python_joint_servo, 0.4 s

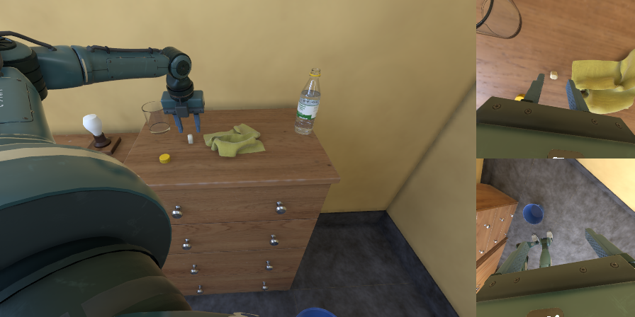R joints 118 53 -104 81 -75 101 -152, 500 -345 1107, 0 0 -100, 0 -100 0, 110. L joints -32 102 21 87 94 -72 49, 427 564 960, 13 12 -98, 71 -71 0, 43. Torso joints 388. Camera 92 57 1326, 57 51 -64, 67 -74 0
right.servo_j([2.060, 0.923, -1.819, 1.419, -1.304, 1.759, -2.655])
right.gripper.move(0.110)
left.servo_j([-0.555, 1.788, 0.368, 1.527, 1.635, -1.263, 0.854])
left.gripper.move(0.043)
torso.move(0.388)

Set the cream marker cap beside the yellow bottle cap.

left.servo_j([-0.669, 1.810, 0.357, 1.495, 1.656, -1.144, 0.845])
left.gripper.move(0.034)
